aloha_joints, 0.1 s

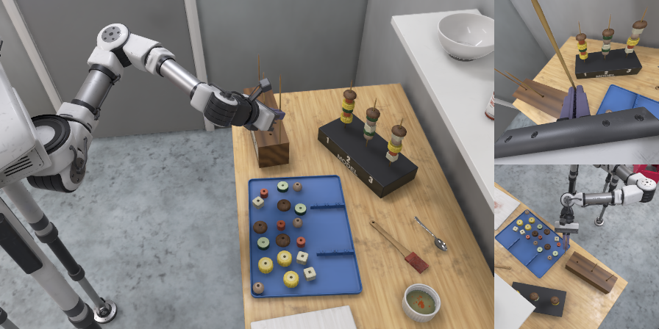R joints -45 107 87 123 130 83 -93, 797 -100 240, 81 12 -58, 14 -99 0, 2. Torso joints 496. Base. Camera 277 -837 1044, 33 58 -74, 84 -54 -5
[-0.784, 1.861, 1.513, 2.154, 2.261, 1.454, -1.628, 0.02, 0.496, 0.000, 0.000, 0.000]

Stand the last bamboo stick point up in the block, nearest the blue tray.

[-0.901, 1.837, 1.507, 2.158, 2.277, 1.372, -1.553, 0.05, 0.496, 0.000, 0.000, 0.000]
